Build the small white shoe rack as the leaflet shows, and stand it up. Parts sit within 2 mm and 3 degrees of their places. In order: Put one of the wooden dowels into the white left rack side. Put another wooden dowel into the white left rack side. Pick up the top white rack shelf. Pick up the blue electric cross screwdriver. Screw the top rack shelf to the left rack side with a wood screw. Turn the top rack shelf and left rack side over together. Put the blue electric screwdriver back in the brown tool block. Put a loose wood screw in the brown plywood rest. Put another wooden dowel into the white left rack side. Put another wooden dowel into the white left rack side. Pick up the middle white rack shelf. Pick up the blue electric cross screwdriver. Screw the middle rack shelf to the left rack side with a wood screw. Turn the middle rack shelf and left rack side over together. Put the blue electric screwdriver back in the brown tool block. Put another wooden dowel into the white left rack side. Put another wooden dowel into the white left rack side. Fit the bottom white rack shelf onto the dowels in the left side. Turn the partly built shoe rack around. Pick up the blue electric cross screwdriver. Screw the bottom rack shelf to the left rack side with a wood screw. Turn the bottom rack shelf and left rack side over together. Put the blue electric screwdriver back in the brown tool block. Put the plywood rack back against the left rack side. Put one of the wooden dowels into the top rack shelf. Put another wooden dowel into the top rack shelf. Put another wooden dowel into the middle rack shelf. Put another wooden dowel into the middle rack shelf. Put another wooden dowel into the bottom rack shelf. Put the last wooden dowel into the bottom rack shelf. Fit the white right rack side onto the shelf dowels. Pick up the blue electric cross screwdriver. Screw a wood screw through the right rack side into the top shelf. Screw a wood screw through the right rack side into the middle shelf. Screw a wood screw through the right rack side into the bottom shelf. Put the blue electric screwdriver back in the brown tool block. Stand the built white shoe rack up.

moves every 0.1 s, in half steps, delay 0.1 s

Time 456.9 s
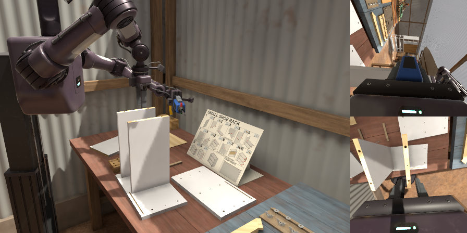C518 R464578514500600500549500413036e457488443 L505588549516500401500400500042e415552626

B503527500
B504534500
B504541500
B504547500
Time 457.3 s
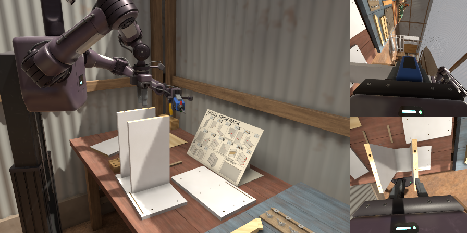C518 R464578526500600500549500413036e457489457 L505588562516500401500400500042e415552640

B505551500
B506553500
B506556500
B506557500
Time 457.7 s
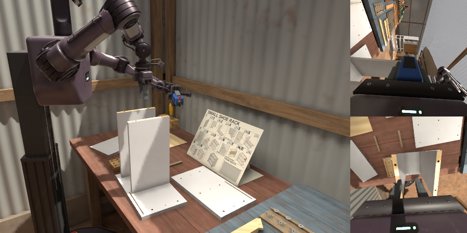C518 R463578550500600500549500413036e456488481 L504588585516500401500400500042e414552664

B506557500
B505555500
B505552500
B505548500
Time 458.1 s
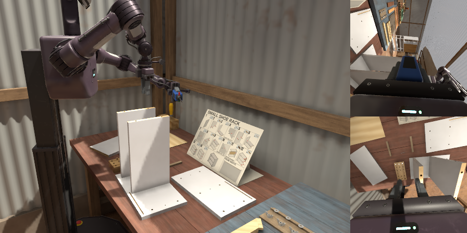C518 R462578575500600500549500413036e455489505 L503589610516500401500400500042e413552688

B504543500
B503537500
B503530500
B503522500
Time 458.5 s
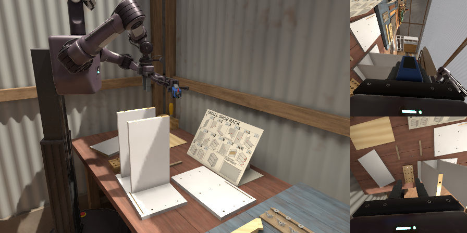C518 R461578593500600500549500413036e454489521 L502589628516500401500400500042e413552705

B502514500
B501506500
hold
hold
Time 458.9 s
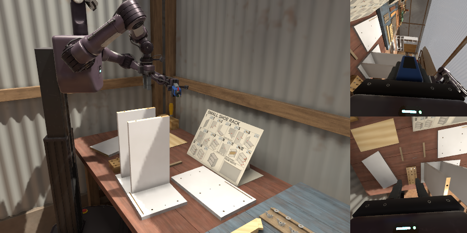C518 R461578598500600500549500413036e454489525 L502589634516500401500400500042e413552709

hold
hold
hold
hold
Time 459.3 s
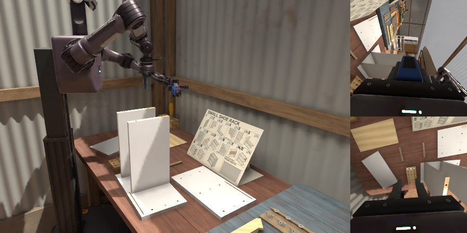C518 R461578597500600500549500413036e454488526 L502588633516500401500400500042e413552708

hold
hold
L492504515513500492500
L485512540528500486500
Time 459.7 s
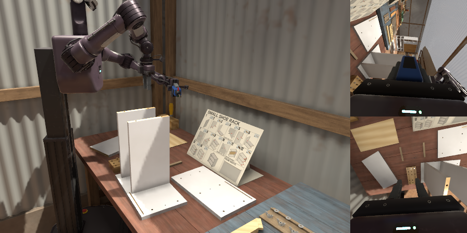C518 R461578598500600500549500413036e454489526 L502589633516501401499400499042e412550709

L481518565540502480500
L476522578547506475500
L474526588555510474500
L473528595559514474500
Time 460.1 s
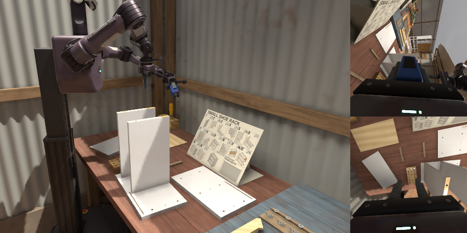C518 R461578598500600500549500413036e454488526 L498594649516529406483407468042e409534714

L472528601561518473500
L472526603561522475500e505440491
L470524603560526480500e509460491
L470526605560528484500e514472488
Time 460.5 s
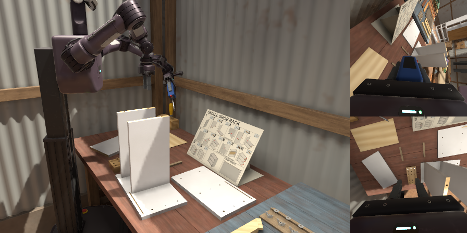C518 R461578598500600500549500413036e454488525 L492601671513565426460435436042e408520713

L470524605561532486500e516476488
L468524605559534488500e513482490
L470520603557536492500e517490490
L471518599554536497500e513502494
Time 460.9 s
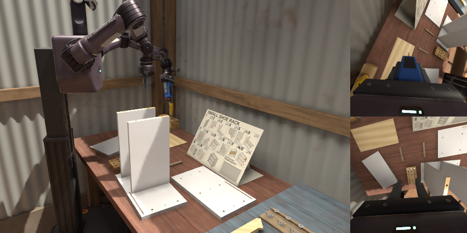C518 R461578598500600500549500413036e454489526 L486607695508590458438471427042e408516712

L474516590548532499500e512508496
L475514580543528502500e512508496
L481510569535524503500e512510496
L484508563527518502500e515504494
